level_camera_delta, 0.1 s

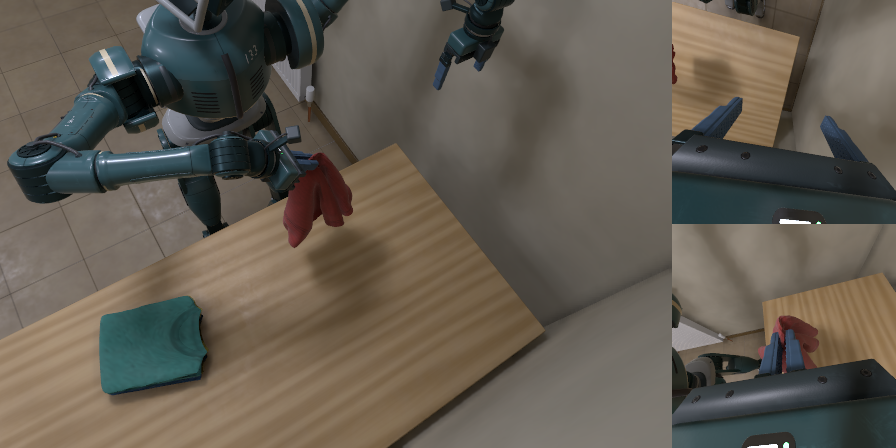R 10 782 516, 64 64 42, 54 1 -84, 7. L 340 754 751, 0 100 0, 85 0 53, 110. Base. Camera 2010, 7 90 43, 100 -8 0

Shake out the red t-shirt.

R500500500 L500500500 B500500500
